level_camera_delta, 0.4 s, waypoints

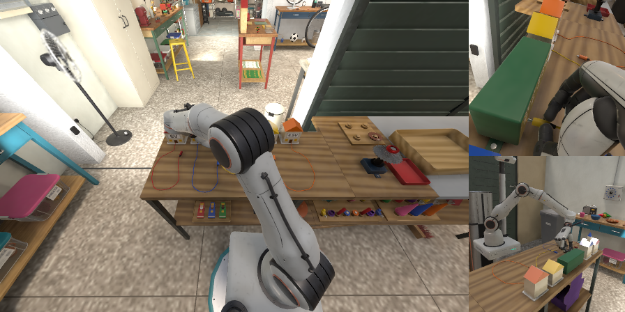R -87 614 602, 3 93 38, 100 0 -8, 0, tips 25 54 154, 26 81 156, 9 63 91, -14 60 81, -31 58 74. Camera 1516, 0 77 64, 100 0 0

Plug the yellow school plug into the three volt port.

R502500506500500500501t501508497i501492497m500500498r500501498l500501499
